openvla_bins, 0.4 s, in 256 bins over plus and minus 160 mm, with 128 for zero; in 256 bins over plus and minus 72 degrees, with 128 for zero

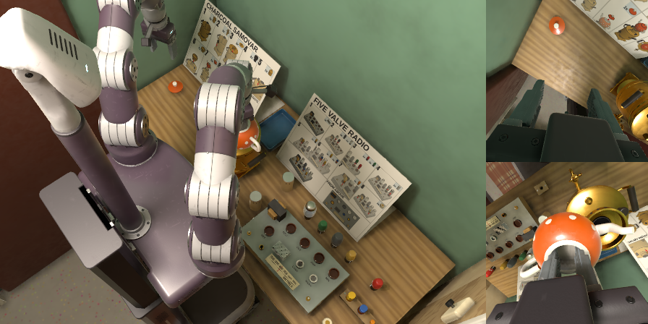R -9 -107 1298, 2 48 88, -37 -81 45, 25. L -261 -367 1498, 1 46 89, 90 38 -21, 66. Base. Camera 1483, -2 -47 -88

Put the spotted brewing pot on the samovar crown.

128 128 128 128 128 128 84 128 128 128 128 128 128 180 128 136 128
